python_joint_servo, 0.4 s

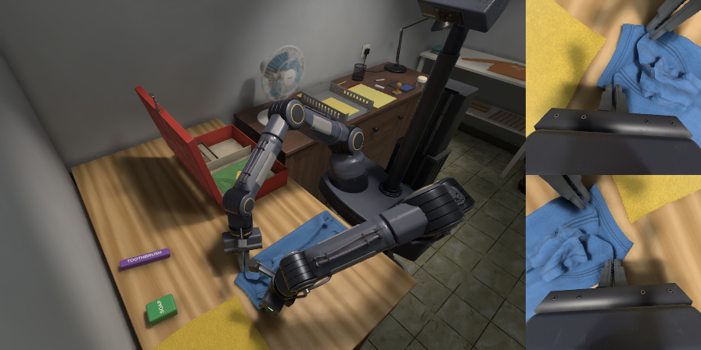R joints -5 57 8 64 -15 52 -49, 635 -61 18, 13 28 -95, 91 -42 0, 4. L joints -6 59 7 61 -13 54 -50, 644 64 18, 13 -28 -95, -91 -42 0, 4. Torso joints 421. Base. Camera 887 339 802, -46 -59 -66, -80 60 2
right.servo_j([-0.088, 1.002, 0.147, 1.123, -0.257, 0.913, -0.854])
right.gripper.move(0.004)
left.servo_j([-0.097, 1.026, 0.122, 1.068, -0.231, 0.942, -0.880])
left.gripper.move(0.004)
torso.move(0.421)
base.move(0.000, 0.000, 0.000)

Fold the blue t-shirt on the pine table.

right.servo_j([-0.103, 0.930, 0.152, 1.195, -0.271, 0.899, -0.863])
right.gripper.move(0.001)
left.servo_j([-0.106, 0.950, 0.130, 1.151, -0.240, 0.920, -0.890])
left.gripper.move(0.006)
